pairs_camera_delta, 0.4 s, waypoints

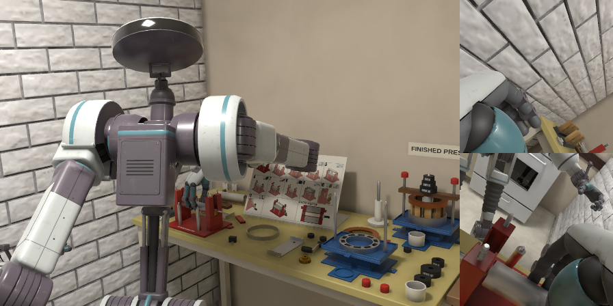R -130 211 1848, 4 97 22, -66 19 -72, 29, tips 22 37 152, 34 86 154, 9 86 154. L -573 315 1529, 85 -10 51, 52 18 -83, 60, tips 21 -18 153, 30 -98 155, 6 -98 155. Base. Camera 675, -5 -98 -20

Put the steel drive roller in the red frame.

R: position x=+1 y=+1 z=-1 rotation rx=+0.1 ry=+0.0 rz=+0.1 grip=-3 thumb thumb_x=+0 thumb_y=-1 thumb_z=+0 index index_x=+0 index_y=+0 index_z=+0 middle middle_x=+0 middle_y=+0 middle_z=+0 | L: position x=+0 y=+0 z=+0 grip=-1 thumb thumb_x=+0 thumb_y=+0 thumb_z=+0 index index_x=+0 index_y=+0 index_z=+0 middle middle_x=+0 middle_y=+0 middle_z=+0 | base forward=+0 left=+0 turn_left=+0.0
